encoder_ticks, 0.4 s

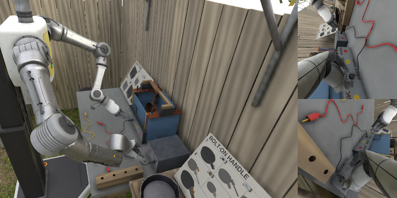R joints 15 75 -65 92 -55 -3 46, 520 -447 97, 67 -35 -66, 18 93 -31, 15, tips 15 29 134, 16 73 135, 7 47 80, -11 44 71. L joints 67 18 -126 99 -15 -68 71, 514 -53 93, 67 22 -71, -32 95 0, 15, tips 15 -29 134, 16 -73 135, 7 -47 80, -11 -43 71. Torso joints 858. Base. Camera 216 -1111 918, 36 77 -52, 93 -37 9
2217,2898,1314,3099,1425,2012,2567,15,15,29,134,16,73,135,7,47,80,-11,44,71,2810,2250,613,3169,1877,1275,2853,15,15,-29,134,16,-73,135,7,-47,80,-11,-43,71,858,0,0,2048

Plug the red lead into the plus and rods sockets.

2243,2916,1189,3197,1522,1785,2587,15,15,29,134,16,73,135,7,47,80,-11,44,71,2748,2197,668,3179,1990,1064,2865,15,15,-29,134,16,-73,135,7,-47,79,-11,-44,71,860,0,0,2048
